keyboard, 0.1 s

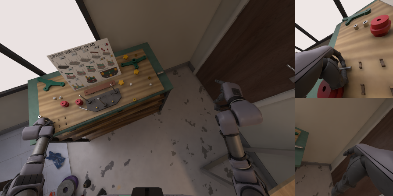R 381 544 252, 7 94 34, 19 -34 92, 71, tips 15 -12 123, 26 105 125, 5 43 75, -11 40 67, -27 37 60. L -726 847 118, 0 100 0, 78 0 -63, 0, tips 16 -35 108, 22 -55 109, 5 -45 64, -12 -41 58, -27 -39 52. Base. Head 0 69. Camera 854, 0 93 36, 100 0 0

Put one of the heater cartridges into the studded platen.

R> x9 thumb 0 6 1 index -1 -4 0 L> r4
